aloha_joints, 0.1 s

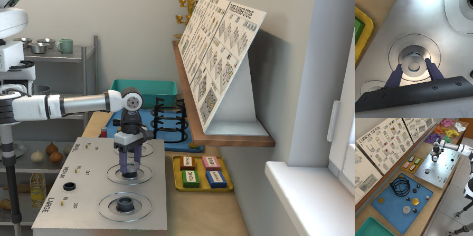R joints 81 97 -85 91 -83 95 -134, 690 -313 97, 0 0 -100, -57 -82 0, 58. Torso joints 581. Base. Camera 767 -1458 667, 5 94 -33, 100 -4 5
[1.411, 1.690, -1.489, 1.593, -1.448, 1.650, -2.342, 0.53, 0.581, 0.000, 0.000, 0.000]

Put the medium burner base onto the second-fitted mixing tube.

[1.412, 1.689, -1.491, 1.595, -1.449, 1.649, -2.341, 0.80, 0.581, 0.000, 0.000, 0.000]
